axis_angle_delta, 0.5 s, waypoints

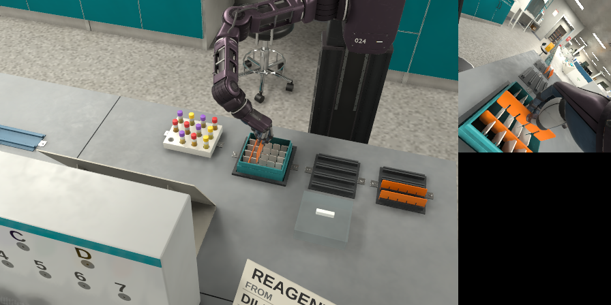R 488 -328 93, 8 8 -99, 14 99 9, 0, tips 13 35 104, 20 45 105, 5 45 105, -8 35 47, -18 35 43. Base. Camera 1581 -300 1158, -69 -8 -72, -11 99 -1

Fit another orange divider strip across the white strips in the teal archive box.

position: 0.0 0.0 -2.1; rotation: -0.41 -0.88 0.26 0.1; thumb: 0.2 1.0 -0.4; index: -0.1 -0.4 -0.2; middle: 0.0 -0.5 -0.3; ring: 0.0 -0.1 0.1; little: 0.1 -0.1 0.1
base: 0.0 0.0 0.0
